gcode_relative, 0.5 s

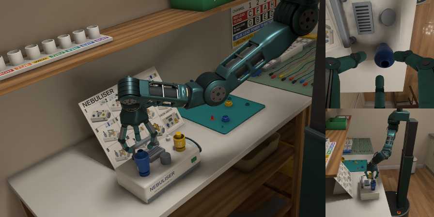R 267 517 194, 1 0 -100, -93 38 -1, 58, tips 0 -37 153, 32 18 153, -32 19 153. Base. Camera -641 886 827, 78 -41 -47, -52 -84 -13

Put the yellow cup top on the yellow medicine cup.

G91 G1 X85.7 Y-69.4 Z21.6 A-1.1 B1.0 C6.3 S62.0
M100 (thumb) 0.0 -1.9 0.0
M100 (index) 2.0 0.7 0.1
M100 (middle) -2.0 0.7 0.1
